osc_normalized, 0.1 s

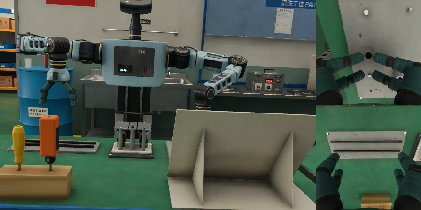R 396 -283 181, 0 0 -100, 0 100 0, 109, tips 18 -62 131, 19 63 131, -19 63 131, -19 -62 131. L 342 312 13, 0 0 -100, 100 -6 0, 13, tips 18 15 109, 19 -15 109, -19 -14 109, -19 14 109. Base. Camera 1563 62 415, -98 4 -19, 4 100 5

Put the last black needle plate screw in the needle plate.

[0.000, 0.000, 0.000, 0.000, 0.000, 0.000, -0.95, 0.000, 0.000, 0.000, 0.000, 0.000, 0.000, 0.000, 0.000, 0.000, 0.000, 0.000, 0.000, 0.000, 0.000, 0.000, 0.000, 0.000, 0.000, 0.87, 0.000, -0.035, 0.000, 0.000, 0.032, 0.001, 0.000, 0.031, -0.001, 0.000, -0.033, -0.001, 0.000, 0.000, 0.000]
